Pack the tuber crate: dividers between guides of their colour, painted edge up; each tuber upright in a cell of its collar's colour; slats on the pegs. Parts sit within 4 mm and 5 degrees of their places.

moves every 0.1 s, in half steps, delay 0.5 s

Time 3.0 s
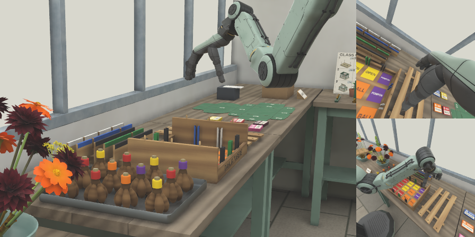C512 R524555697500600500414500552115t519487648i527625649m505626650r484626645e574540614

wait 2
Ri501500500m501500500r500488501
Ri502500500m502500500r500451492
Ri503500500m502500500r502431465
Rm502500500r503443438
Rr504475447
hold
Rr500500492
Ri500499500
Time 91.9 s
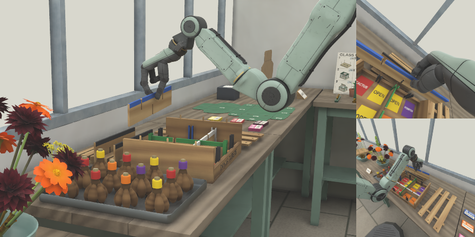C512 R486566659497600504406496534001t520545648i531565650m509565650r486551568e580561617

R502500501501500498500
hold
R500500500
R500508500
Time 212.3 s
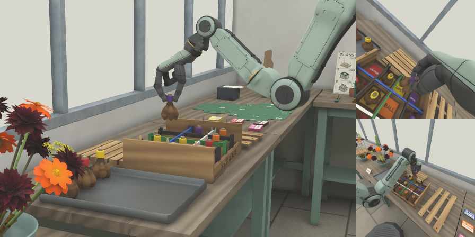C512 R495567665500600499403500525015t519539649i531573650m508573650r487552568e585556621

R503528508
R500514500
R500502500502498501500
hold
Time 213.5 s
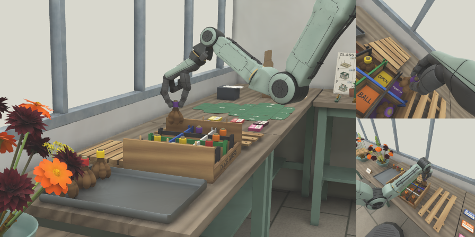C512 R499580685500600500403500524015t519539649i531573650m508573650r487552568e587555627

R501520498
R500508500
hold
hold
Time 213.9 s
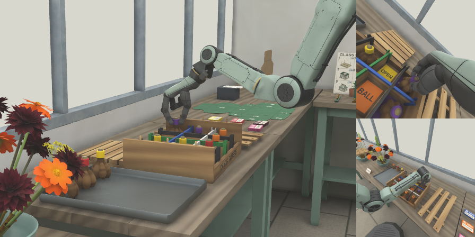C512 R499595685500600500403500524015t519539649i531573650m508573650r487552568e590557624

hold
R501500498t500506498i500497499m500498499
Rt501500500i500499500m500499500
Rt500499500i500501500m500501500
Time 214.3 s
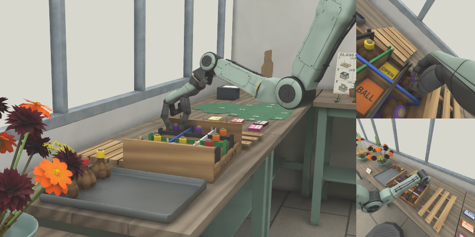C512 R499598685500600500403500524015t519539649i531573650m508573650r487552568e590557624

hold
Rt500499500i500501500m500501500
Ri500502500m500502500
R500496500t500495500i500505500m500506500r500500501
R500490500t500492500i500508500m500508500r500498505
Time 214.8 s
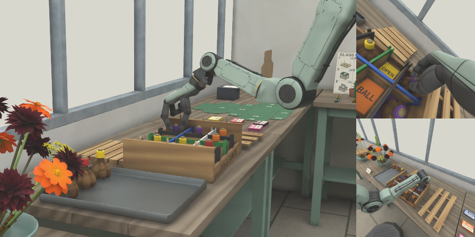C512 R499598685500600500403500524017t519537649i531574650m508574650r487552568e590557624

R500470500t500490500i500510500m500510500r500497508
R497450496t500490500i500511500m500510500r500497508
R485434477t500492500i500508500m500508500r500499506
R474432450500498500500
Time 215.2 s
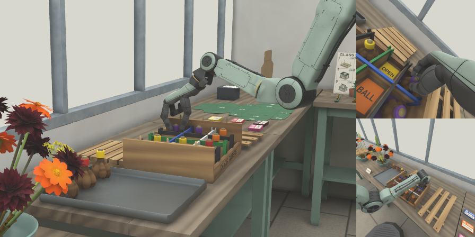C512 R499598685500600500403500524022t519535649i531577650m508577650r487552568e590557624

R460454425500496500500r500500502
R450484409500494500500
R446500404500494500500
R447500403500494500500
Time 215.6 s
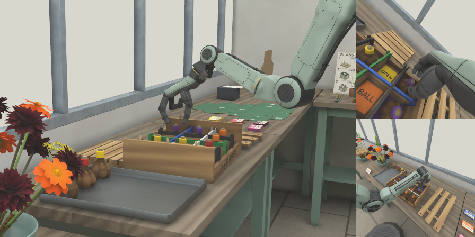C512 R498588683500600500403500524047t519523649i531590650m508589650r487548577e589556624

R449500404500494500500
R449500404500494500500
R447500403498494499500
R447500403497494501500
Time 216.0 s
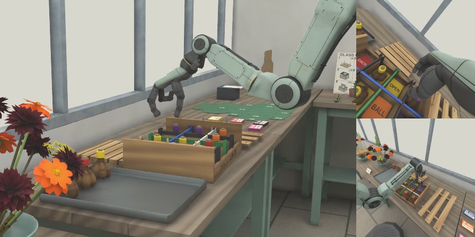C512 R487583664500600500402500521051t519521649i531591650m508591650r487548579e585557619

R448500405499494502500
R449500404499494502500
R447498403499494502500
R447498403500494500500
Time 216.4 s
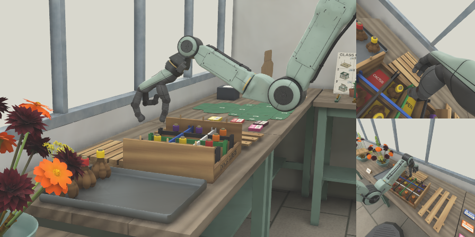C512 R476583643501600501401501517051t519521649i531591650m508591650r487548579e580556612

R447500403500494500500
R449500404499494502500
R448500405499494502500
R449500404499494502500
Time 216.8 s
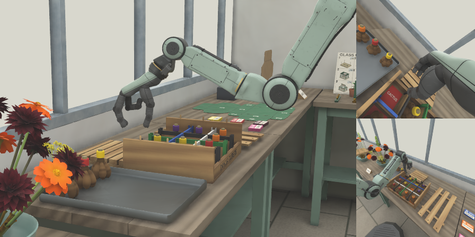C512 R464583622500600500401500512051t519521649i531591650m508591650r487548579e574554606

R449498404499494502500
R447498403499494502500
R446498404499494502500
R448500405499494502500
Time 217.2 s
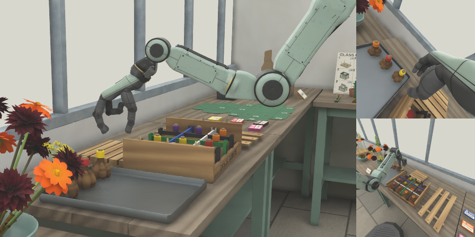C512 R452583601501600500400500508051t519521649i531591650m508591650r487548579e565549599

R452500410499494502500
R456500419
R466498440499496502500
R479498462
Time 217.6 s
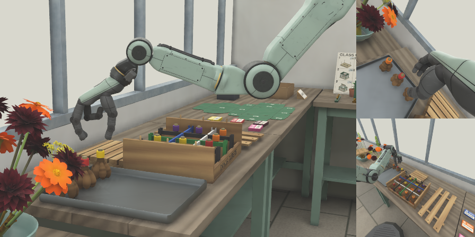C512 R440583579500600500400500503051t519521649i531591650m508591650r487548579e554542590

R490500484
R497500496
hold
hold
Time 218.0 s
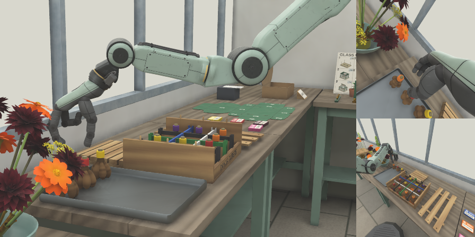C512 R430583562500600500400500500051t519521649i531591650m508591650r487548579e545532582

R500516496t501503500i500498500m500498500
R498532490t501506500i500495500m500495500
R499546488i500495500
R500552491t500505500i500495500m500495500
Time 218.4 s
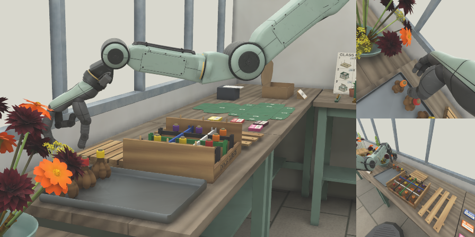C512 R429583560500600500400500499051t519521649i531591650m508591650r487548579e544530581

R500552496t500504500i500495500m500495500
R501542498t500504500i500495500m500495500
R500530500t500504500i500495500m500495500
R500520500t500505500i500495500m500495500
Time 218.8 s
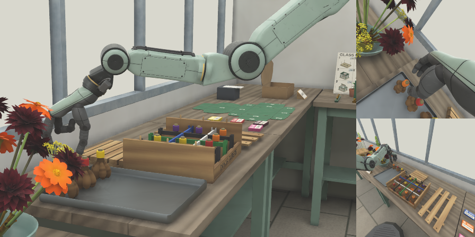C512 R429589558500600500400500499042t520526649i531587650m508587650r487548579e543530580

R500508500t500505500i500495500m500495500
Rt500505500i500495500m501495500
Rt499505500i500495500m501495500
Rt499505500i500495500m500495500
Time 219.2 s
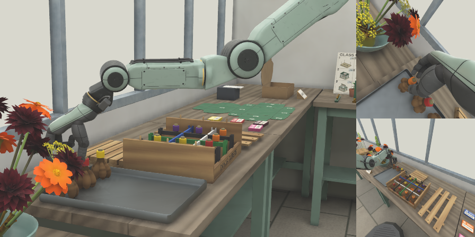C512 R429598557500600500400500499031t520531649i531580650m508581650r487548579e542528580

Rt500500499i500499500m500494500
Rt501504499i499498499m500499499
R500498500t501509497i499496498m500498498r500500498
Rt501511497r500500496
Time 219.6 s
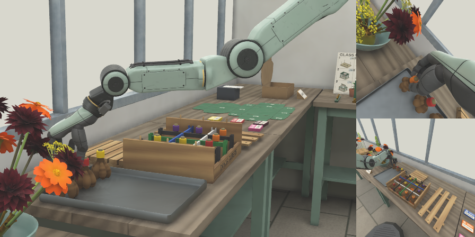C512 R429600557500600500400500499019t520536649i531574650m508574650r487548579e542528580

Rm499497499
Rt501508498i499495499r500500496
Rr500500497
R500494500r500500497
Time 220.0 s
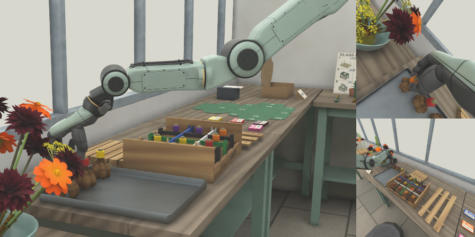C512 R429599557500600500400500499017t520537649i531573650m509572650r487548579e542528580

R500486500r500501497
R502468501
R502448501t500508498r500501497
R499424502
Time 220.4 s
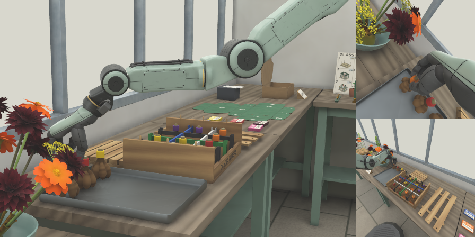C512 R429599557500600500400500499015t520538648i531573650m508572650r487548574e542528580

R501406503t500509498i499494498m500496498r500501498
R512400515501500498500t501510498m500495498
R526408532501502498500t501511497i499493498r499502499
R544434554i499494498
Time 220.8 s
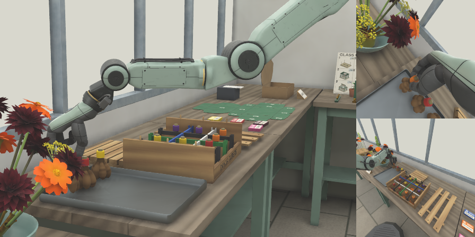C512 R429593557499600500400499499015t519538648i531573650m508572650r487550570e544530580

R558460571501502498500r500501499
R566482581501504498500
R567494584499504497500
R567502584499504497500
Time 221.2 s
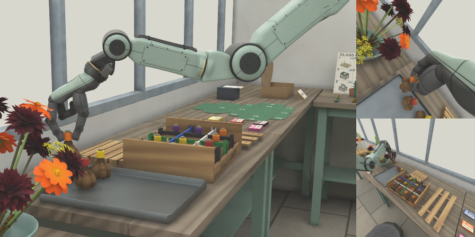C512 R432572561499600500400499500015t519538649i531573650m508572650r487551568e545532581

R567502584501504498500
R570502583501504498500
R569502585501504498500
R567502584502504496500
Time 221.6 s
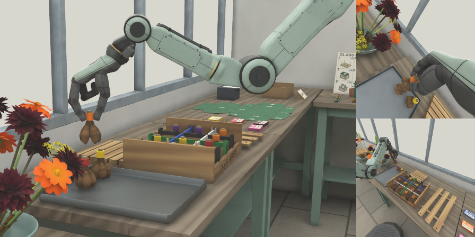C512 R445566577499600500400499502015t519539648i531573650m508572650r486552567e555542589

R567502584500504496500
R567502584499504497500
R569502585501504498500
R570502583501504498500
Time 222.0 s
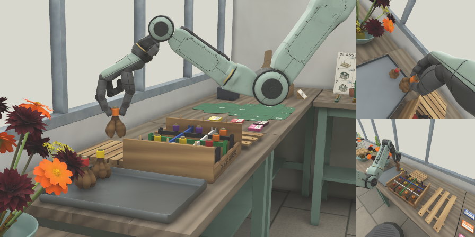C512 R460567595499600500400499505015t519539648i531573650m508572650r486552567e567551597

R567502584501506498500
R567502584
R567502584501504498500
R567502584501504498500
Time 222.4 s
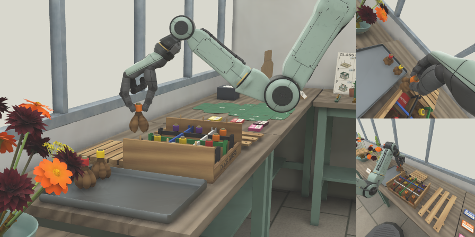C512 R475567613499600500400499508015t519539648i531573650m508572650r486552567e578556603

R568500582501504498500
R568500582501504498500
R566504581501504498500
R557516572500504500500
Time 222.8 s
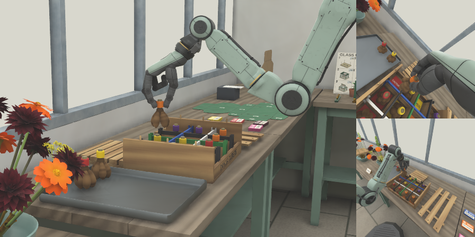C512 R490567631499600500401499512015t519539648i531573650m508572650r486552567e587559608

R545530557500504500500
R528536533
R510532512
R502520501
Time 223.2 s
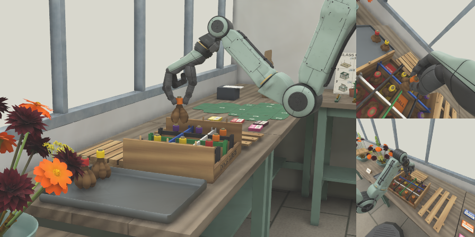C512 R505567649499600500401499514015t519539648i531573650m508572650r486552567e595561612

R501508498501500498500
hold
hold
R500518500
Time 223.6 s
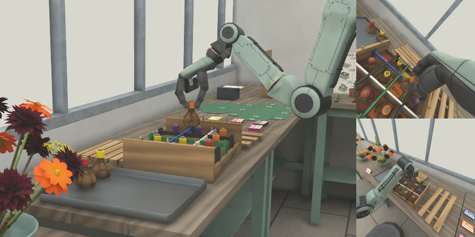C512 R512574657499600500401499516015t519539648i531573650m508572650r486552567e600562612

R501542498
R501566498
R501580498t502510498i498493498
R500576500
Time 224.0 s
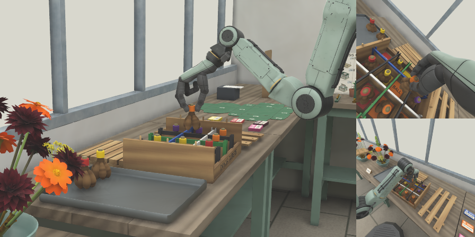C512 R512575657500600500401500516015t519539648i531573650m508572650r486552567e600562611

R500560500
R500538500
R501522498
R501508498
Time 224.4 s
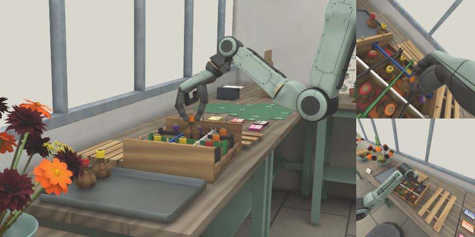C512 R512588657500600500401500516015t519539648i531573650m508572650r486552567e605563608

R500502500
hold
hold
R500500500t501509498i499495499m500497499
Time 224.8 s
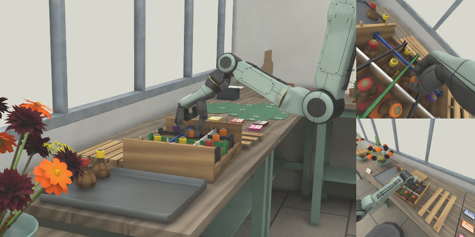C512 R512598657500600500401500516015t519538649i530573650m508572650r486552567e607564605

Rt500503499i500498499m500499499
Rt500499500i500500499m500501500
Ri500501500
Rt500499500m500501500
Ri500501500m500501500
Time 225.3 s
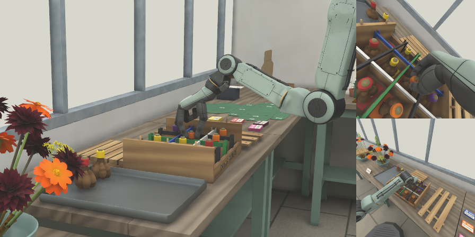C512 R512598657500600500401500516015t519538649i530573650m508572650r486552567e607564605

R500496500t500497500i500503500m500503500
R500490500t500494500i500507500m500507500r500498503
R500470500t501492500i500509500m500510500r500497507
R497450496t501491500i500510500m500511500r500497508
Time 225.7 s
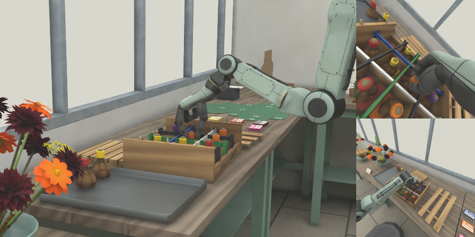C512 R512598657500600500401500516019t519536649i531575650m508573650r486552567e608564605

R481434479t500490500i500510500m500511500r500499507
R462432460r500500505
R441456440
R427484424r500500502
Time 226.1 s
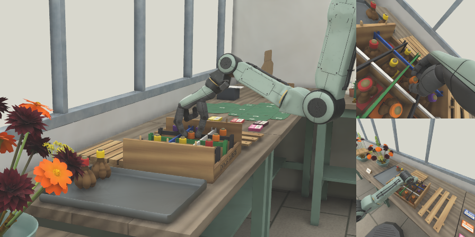C512 R512595657500600500401500516031t519531649i531581650m508581650r487550571e607564606

R422498419
R422500419
R424500420
R424500420
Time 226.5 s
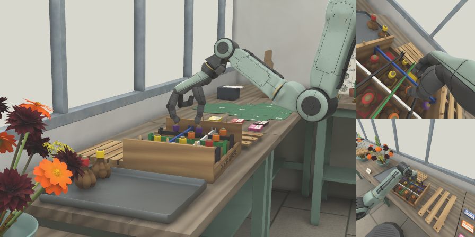C512 R504583649500600500401500516051t519521649i531591650m508591650r487549578e601563608

R422500419
R422500419
R422500419
R423500422
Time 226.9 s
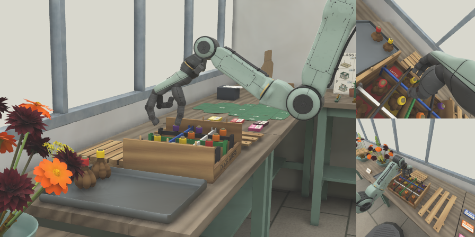C512 R487582631501600500401501516052t519521649i531591650m508592650r487549579e591561606

R423500422
R422500419
R424500420499502502500
R425500423
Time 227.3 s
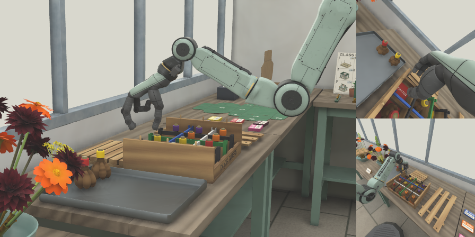C512 R470583614501600500401501516052t519521649i531591650m508592650r487549579e579557602

R428498427
R435498435
R451500452
R467500467
